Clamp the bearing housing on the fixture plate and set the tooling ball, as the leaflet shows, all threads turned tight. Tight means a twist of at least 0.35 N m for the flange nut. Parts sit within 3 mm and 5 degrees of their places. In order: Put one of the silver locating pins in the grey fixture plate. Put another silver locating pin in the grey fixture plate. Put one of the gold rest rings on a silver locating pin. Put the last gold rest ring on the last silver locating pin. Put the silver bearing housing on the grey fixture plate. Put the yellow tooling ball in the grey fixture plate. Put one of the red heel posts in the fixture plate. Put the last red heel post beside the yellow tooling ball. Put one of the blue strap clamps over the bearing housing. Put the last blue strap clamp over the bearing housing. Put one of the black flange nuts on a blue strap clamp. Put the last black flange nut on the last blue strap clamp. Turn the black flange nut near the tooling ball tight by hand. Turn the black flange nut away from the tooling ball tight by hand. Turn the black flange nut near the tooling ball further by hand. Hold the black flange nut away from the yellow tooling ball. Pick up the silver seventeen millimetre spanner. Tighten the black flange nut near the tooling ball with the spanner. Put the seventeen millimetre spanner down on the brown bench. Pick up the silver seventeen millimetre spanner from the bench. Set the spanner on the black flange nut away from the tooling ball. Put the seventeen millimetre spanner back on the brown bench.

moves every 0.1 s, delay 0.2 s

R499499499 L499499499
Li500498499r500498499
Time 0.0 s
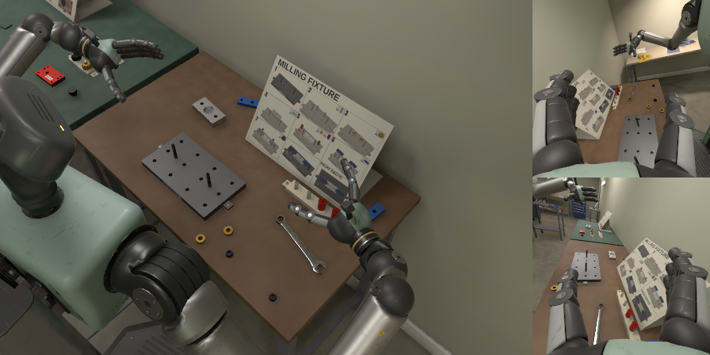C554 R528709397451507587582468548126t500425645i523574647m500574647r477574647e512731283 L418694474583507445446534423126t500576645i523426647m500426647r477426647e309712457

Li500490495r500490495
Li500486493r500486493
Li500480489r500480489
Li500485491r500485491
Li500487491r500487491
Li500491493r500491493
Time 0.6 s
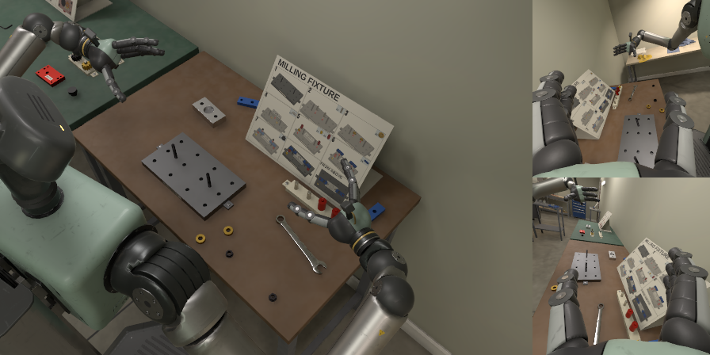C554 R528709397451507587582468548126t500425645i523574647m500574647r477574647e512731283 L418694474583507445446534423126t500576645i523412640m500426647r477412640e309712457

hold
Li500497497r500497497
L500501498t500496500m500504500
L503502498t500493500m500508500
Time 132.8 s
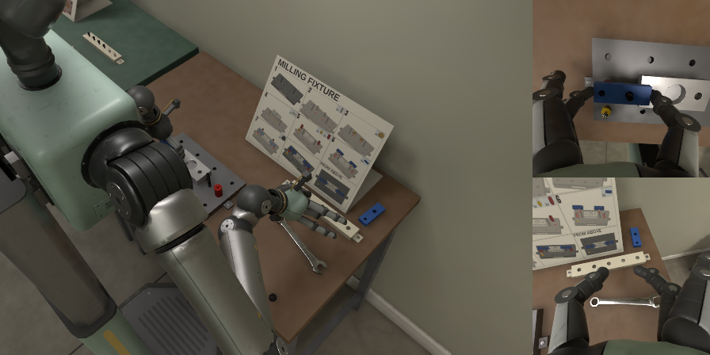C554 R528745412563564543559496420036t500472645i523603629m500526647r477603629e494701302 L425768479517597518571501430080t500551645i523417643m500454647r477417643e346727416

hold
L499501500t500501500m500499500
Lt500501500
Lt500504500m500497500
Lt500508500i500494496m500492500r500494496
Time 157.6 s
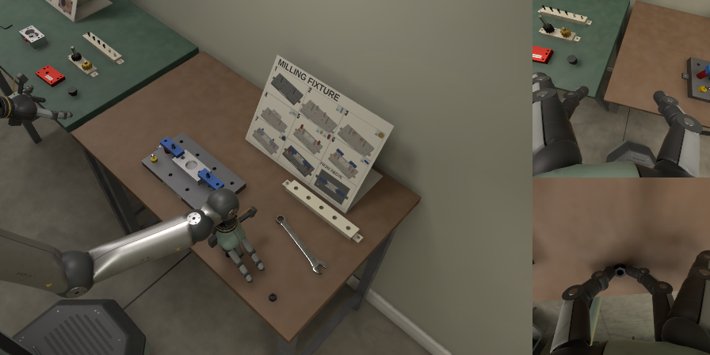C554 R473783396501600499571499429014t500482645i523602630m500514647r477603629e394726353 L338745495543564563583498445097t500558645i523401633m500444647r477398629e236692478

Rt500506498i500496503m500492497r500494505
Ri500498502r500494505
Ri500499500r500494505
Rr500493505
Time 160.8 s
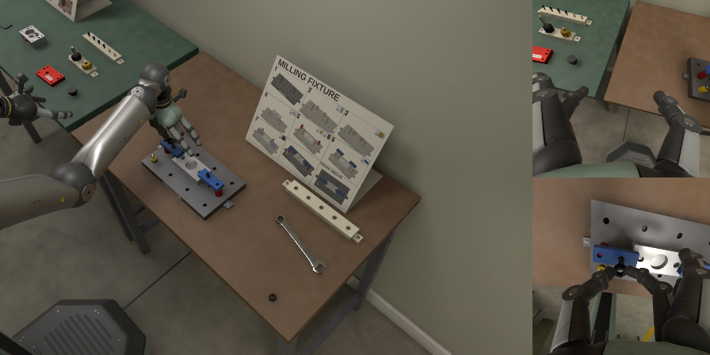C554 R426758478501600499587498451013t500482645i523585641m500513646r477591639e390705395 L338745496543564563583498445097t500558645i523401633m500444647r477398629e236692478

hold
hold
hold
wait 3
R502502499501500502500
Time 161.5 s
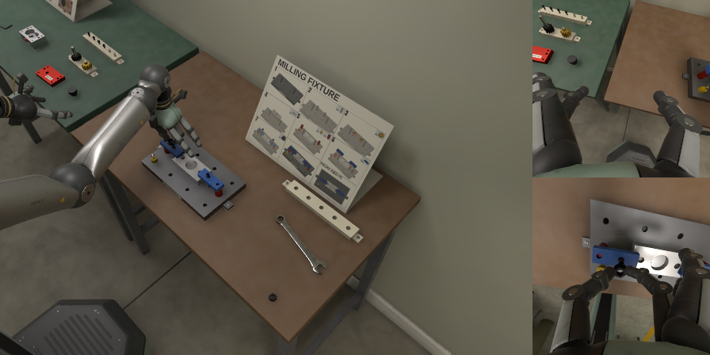C554 R426759478501600499587498451013t500482645i523585641m500513646r477591639e390705395 L338745496543564563583498445097t500558645i523401633m500444647r477398629e236692478

R503505500502500503500
R502504500
R501501499501500501500
R500501498
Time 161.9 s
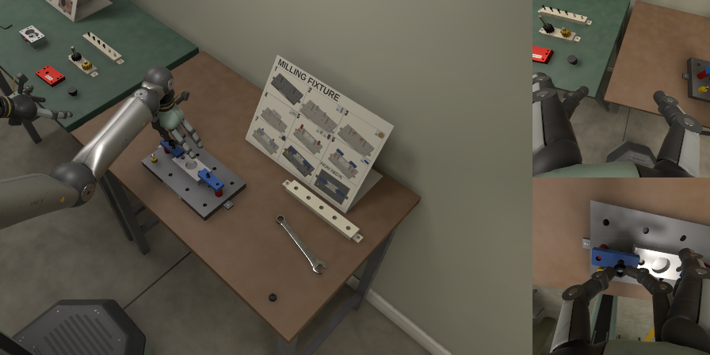C554 R427761478499600501587502451013t500482645i523585641m500513646r477591639e390704395 L338745496543564563583498445097t500558645i523401633m500444647r477398629e236692478

R499502498
R500502498
R500502498
R500502498
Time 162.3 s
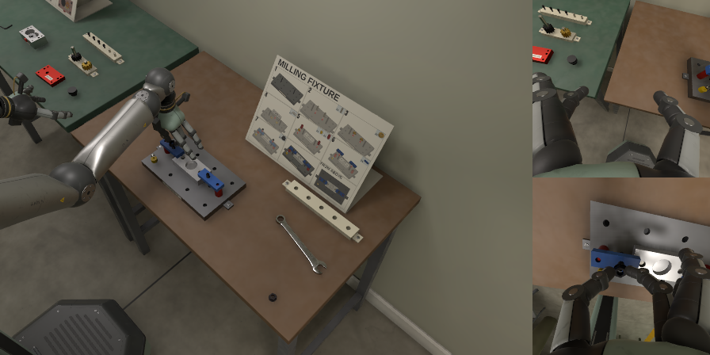C554 R427762479498600501587502451013t500482645i523585641m500513646r477591639e390704395 L338745496543564563583498445097t500558645i523401633m500444647r477398629e236692478

R500502498
hold
hold
R500499499
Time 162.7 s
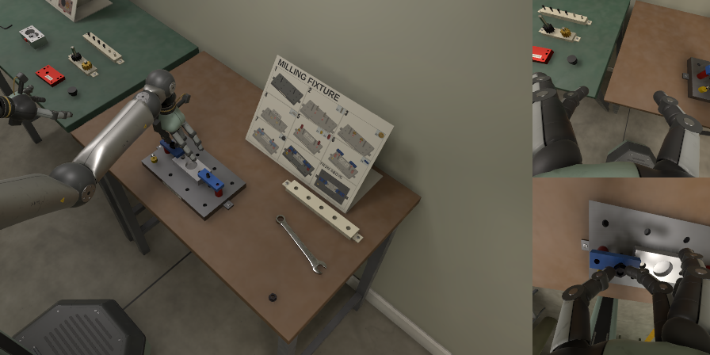C554 R427763478498600501587502451013t500482645i523585641m500513646r477591639e390704395 L338745496543564563583498445097t500558645i523401633m500444647r477398629e236692478

hold
Rt500506498m500493498
hold
Rt500505499m500495499r500501499
R500501498t500501499m500498499
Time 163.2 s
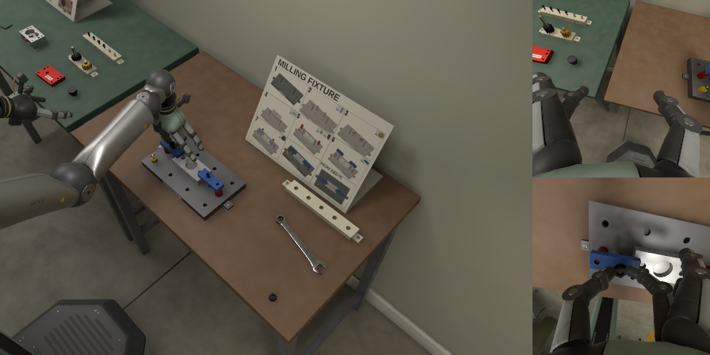C554 R427763479498600501587502451013t500482645i523585641m500513647r477591639e390704395 L338745496543564563583498445097t500558645i523401633m500444647r477398629e236692478

R500502498t500499500m500500499r500501500
Rm500500499
R500500498t500499500m500501500
Rt500498500m500501500r500501499
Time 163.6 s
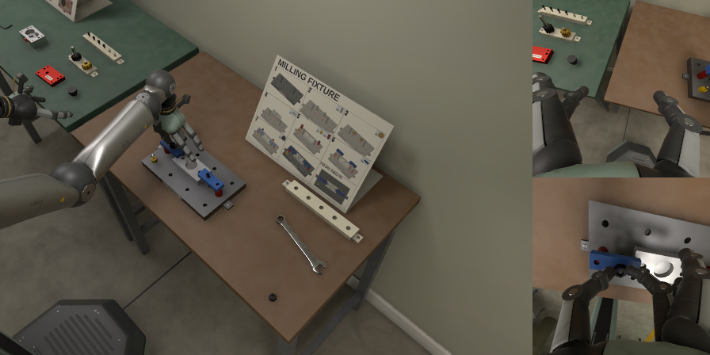C554 R427764479498600501587502451014t500482645i523585641m500514647r477589640e390704395 L338745496543564563583498445097t500558645i523401633m500444647r477398629e236692478

Rt500496500m500503500r500499501
Rt500493500i500506497m500508500r500503498
R500498498t500495500i500511493r500508494
R500491498501500499500t500497500i500514491r500509493
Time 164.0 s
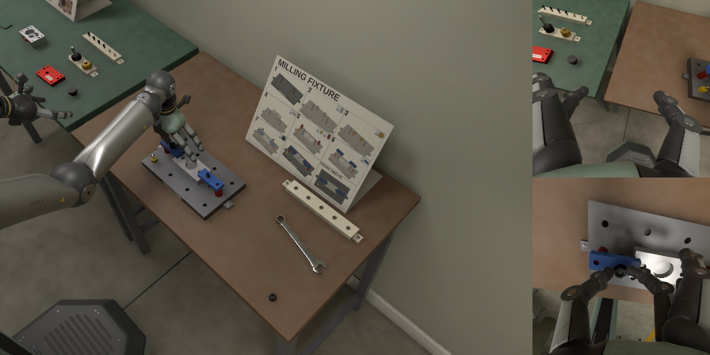C554 R427764478498600501587502451018t500480645i523585641m500515647r477591639e390704395 L338745496543564563583498445097t500558645i523401633m500444647r477398629e236692478

R500483497503500498500t500500499i500511492
R505480489505501497500t500501500i500508494r500507494
R513482478507502495500
R521490464508503492500i500503497r500503497
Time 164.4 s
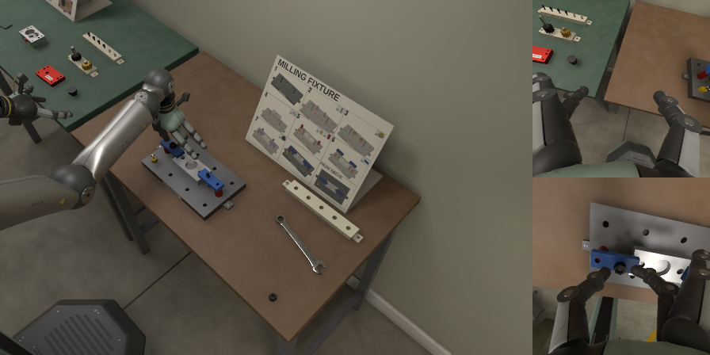C554 R428760478500600503587502451029t500475645i523599633m500522647r477598633e390706394 L338745496543564563583498445097t500558645i523401633m500444647r477398629e236692478

R528499453509504490500
R532503447509504489500r500503497
R534503446510504489500i500503497
R533504446509504489500
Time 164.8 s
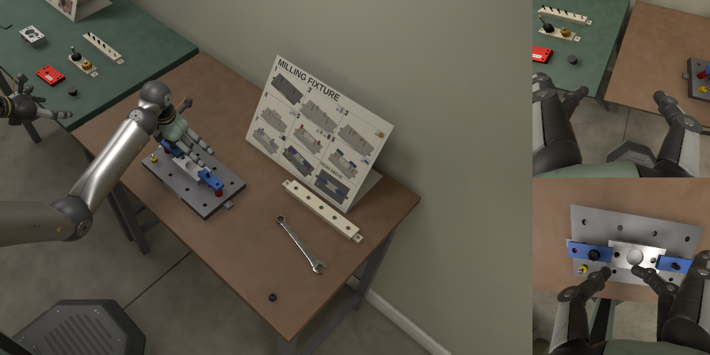C554 R436756465511598515585498448029t500476645i523600631m500522647r477600632e388719378 L338745496543564563583498445097t500558645i523401633m500444647r477398629e236692478

R533505445508505490500
R534505446507505492500e490511462
R534505447505504494500e489507472
R534506446503504496500e488505483
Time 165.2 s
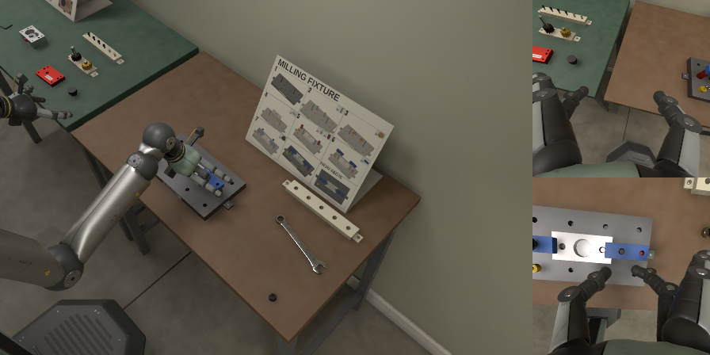C554 R451757442528592527581493442029t500476645i523600632m500522647r477600631e384728355 L338745495543564563583498445097t500558645i523401633m500444647r477398629e236692478

R534507446501504499500e489503494
R533508447499504502500
R534509448497505504500
R534510449494505506500
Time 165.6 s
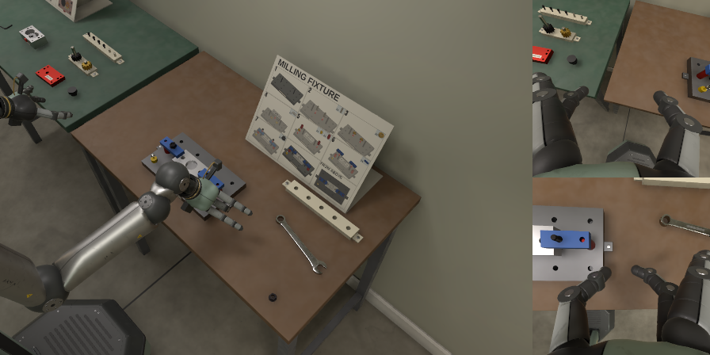C554 R467760419535589530577491436029t500476645i523600632m500522647r477600631e379731347 L338745495543564563583498445097t500558645i523401633m500444647r477398629e236692478

R535509448493504508500
R534510448492504510500
R534510449490504511500
R533509451490504510500
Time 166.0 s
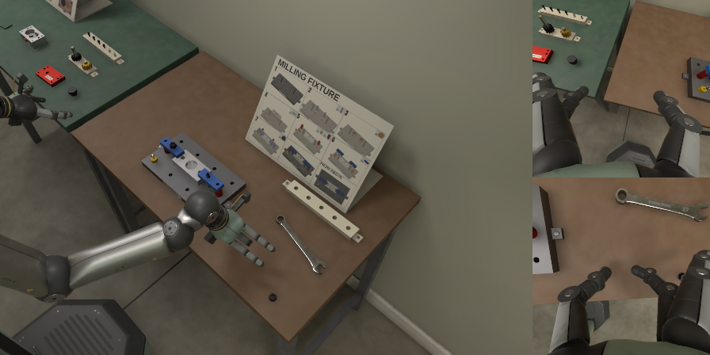C554 R484765393527594520573494432029t500476645i523600632m500522647r477600631e388728353 L338745495543564563583498445097t500558645i523401633m500444647r477398629e236692478

R531509454491504510500
R526508460493504509500
R521507468494503508500
R512510481495501507500
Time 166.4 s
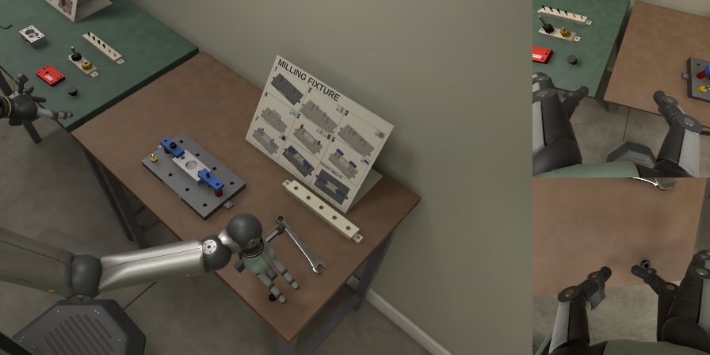C554 R497770374513599507570496429029t500476645i523600632m500522647r477600631e403722349 L339745495543564563583498445097t500558645i523401633m500444647r477398629e236692478

R505512491497501506500
R501508498
R500502499499500501500
hold
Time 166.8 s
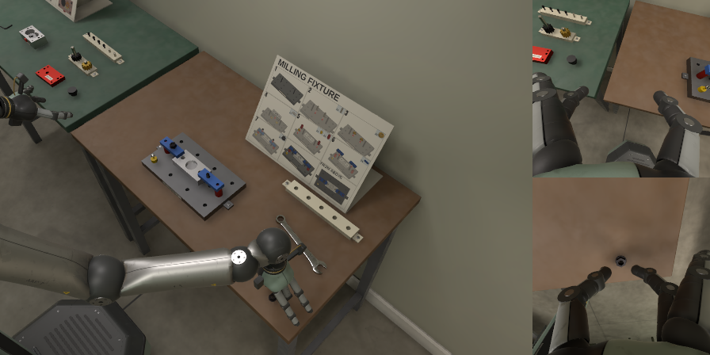C554 R503775365502600500568499427029t500476645i523600632m500522647r477600631e415716345 L339745495543564563583498445097t500558645i523401633m500444647r477398629e236692478

hold
hold
hold
hold
R498499500
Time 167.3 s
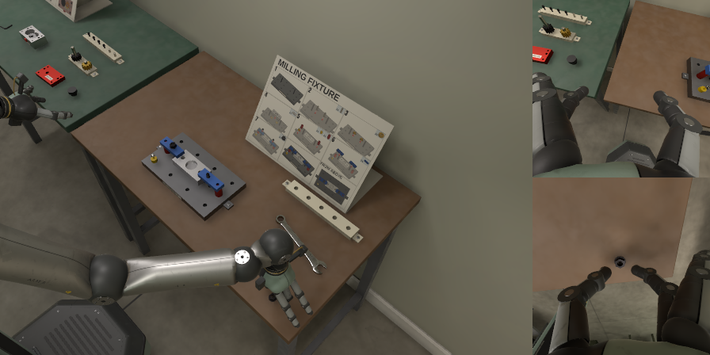C554 R503776365501600499568499427029t500476645i523600632m500522647r477600631e416715345 L339745495543564563583498445097t500558645i523401633m500444647r477398629e236692478

R498499501
hold
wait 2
R499505499
R498511498500501499500
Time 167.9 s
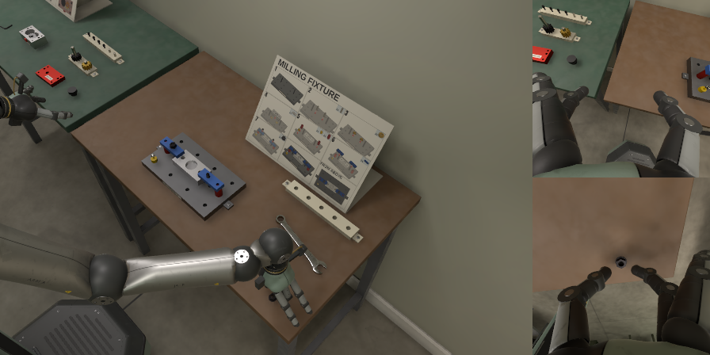C554 R503776365501600499568499427029t500476645i523600632m500522647r477600631e415715345 L339745495543564563583498445097t500558645i523401633m500444647r477398629e236692478

R497513498
R498512499
R499510499
R499507500
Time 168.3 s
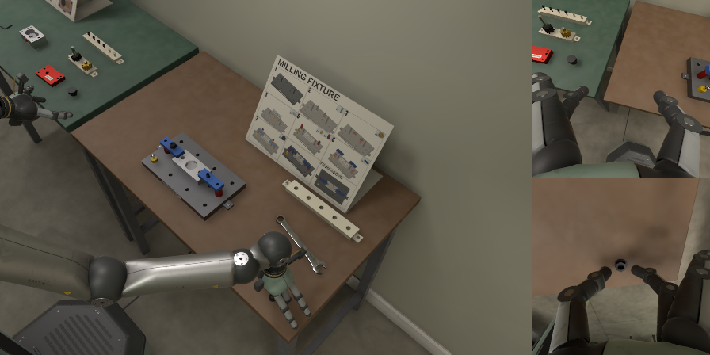C554 R503780365501600499567498426029t500476645i523600632m500522647r477600631e415716344 L339745495543564563583498445097t500558645i523401633m500444647r477398629e236692478

R499503500
hold
Rt500502500i500503497m500498500r500503498
Rt500505500m500495500
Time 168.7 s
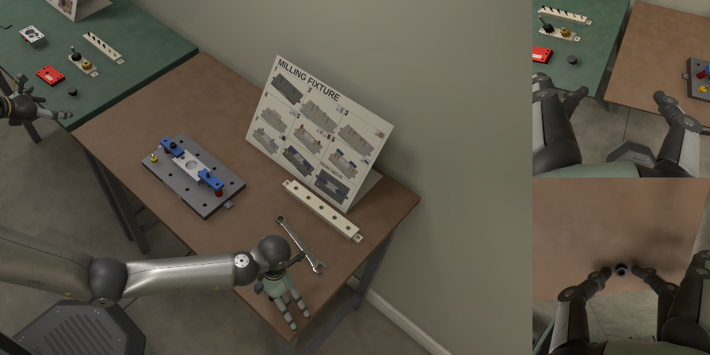C554 R503783365501600499568498426028t500476645i523600632m500522647r477600631e415715344 L338745495543564563583498445097t500558645i523401633m500444647r477398629e236692478

hold
Rt500505500i500503497m500495500
Rt500505500m500495500
Rt500505500m500495500
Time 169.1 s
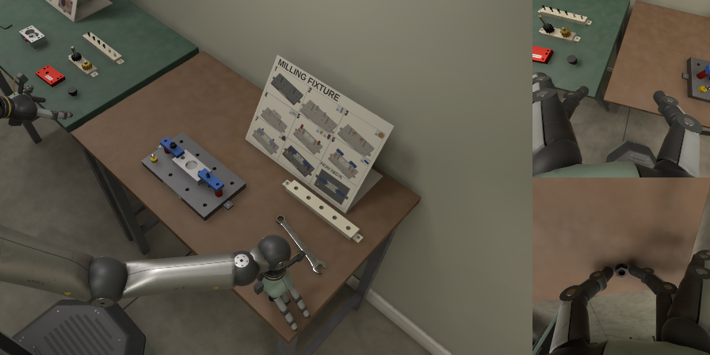C554 R503783365501600499568498426021t500480645i523600632m500518647r477602629e415715344 L338745495543564563583498445097t500558645i523401633m500444647r477398629e236692478

Rt500505500m500495500
Rt500501500m500499500
Rt500503498i500502498m500494497r500498502
Rt500504498i500499501m500492496r500494505
Rt500505498i500497503m500491497
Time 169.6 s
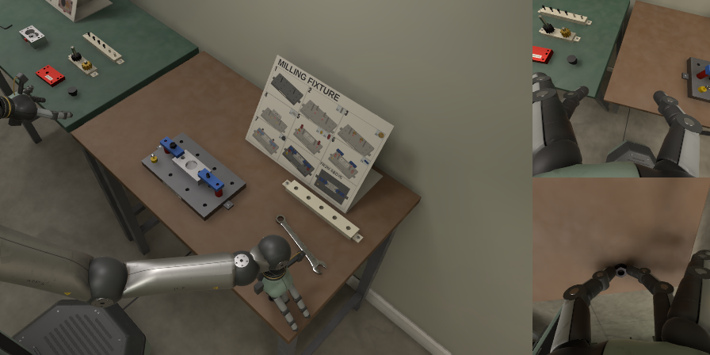C554 R503783365501600499568498426014t500483645i523599632m500515647r477603629e415715344 L338745495543564563583498445097t500558645i523401633m500444647r477398629e236692478

Ri500496503m500493498r500494505
Ri500496503r500494505
Ri500497502r500493505
Ri500496503
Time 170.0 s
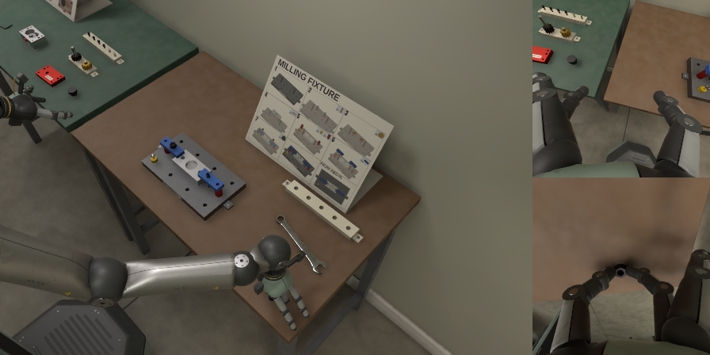C554 R503783365501600499567498426013t500483645i523596635m500513646r477597634e415715344 L338745495543564563583498445097t500558645i523401633m500444647r477398629e236692478

R499499499
R499494498501500499500i500496502r500496502
R498488500501500497500i500499501r500496502
R495482507502500495500
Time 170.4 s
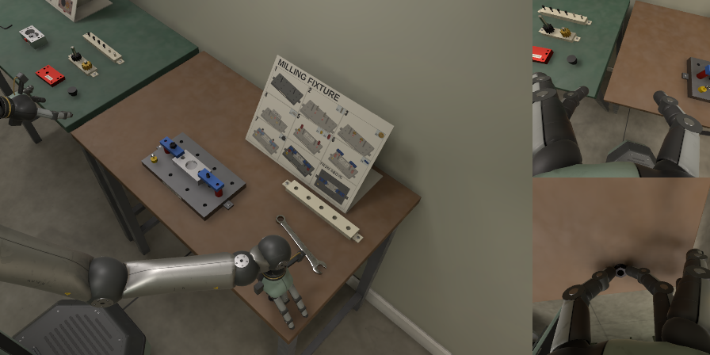C554 R503783365501600499567498426013t500483645i523592638m500514646r477590639e415716344 L338745495543564563583498445097t500558645i523401633m500444647r477398629e236692478

R490479515503500493500i500498501r500497502
R484480526504500492500i500501499
R478483535506499491500
R474483543507498490500i500499500
